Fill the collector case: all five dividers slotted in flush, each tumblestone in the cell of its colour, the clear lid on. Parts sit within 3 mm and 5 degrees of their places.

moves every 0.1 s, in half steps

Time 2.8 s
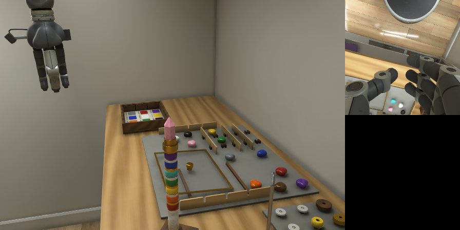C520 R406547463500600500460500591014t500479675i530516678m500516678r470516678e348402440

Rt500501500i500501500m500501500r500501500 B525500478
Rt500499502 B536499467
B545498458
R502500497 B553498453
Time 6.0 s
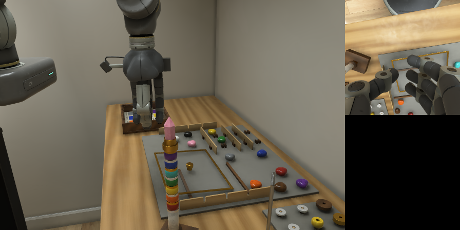C520 R477564426500600500502500600013t500480676i530517678m500517678r470517678e415417428

R500540500e499540502
R500540500e500540500
R500540500e500540500
R500540500e500540500
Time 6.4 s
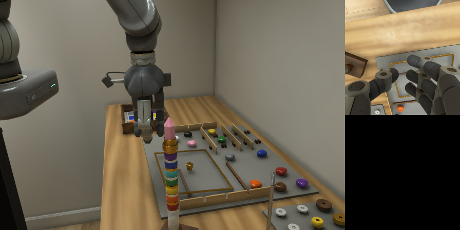C520 R477573426500600500502500600013t500480676i530517678m500517678r470517678e415426429

R500540500e500540500
R500540500e500540500
R500540500e500540500
R500538500e497538501
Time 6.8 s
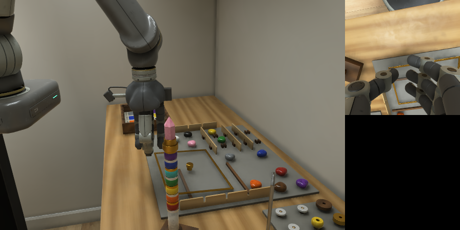C520 R477583426500600500502500600013t500480676i530517678m500517678r470517678e415436429

R500538500e497538501
R499536502e497538501
R500530500e493536503
R498520499e491526503
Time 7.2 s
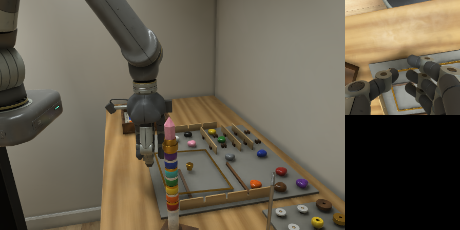C520 R477589426500600500502500600013t500480676i530517678m500517678r470517678e414444429

hold
hold
hold
hold
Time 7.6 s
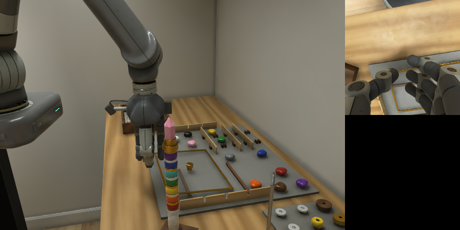C520 R477590426500600500502500600013t500480676i530517678m500517678r470517678e414445429

hold
R520504489503496499500
R540506477504494501500
R561510464506490502500
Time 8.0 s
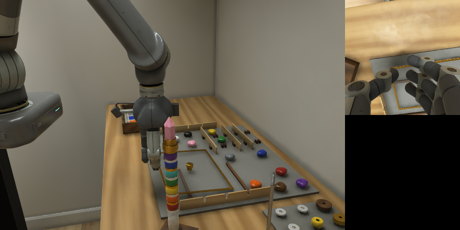C520 R481591423500600502500498600013t500481676i530517678m500517678r470517678e417447426

R578508457507486500500
R586508452507486500500
R586510450507486500500
R582514452508486498500
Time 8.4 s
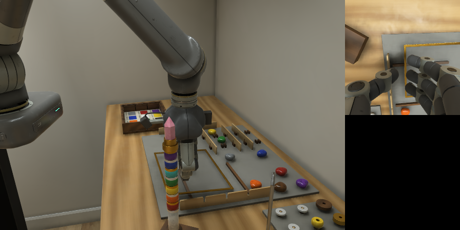C520 R502593411498600508487492599013t500481676i530517678m500517678r470517678e428457416

R572516459508488498500
R545524473504492501500
R520528489
R506520499
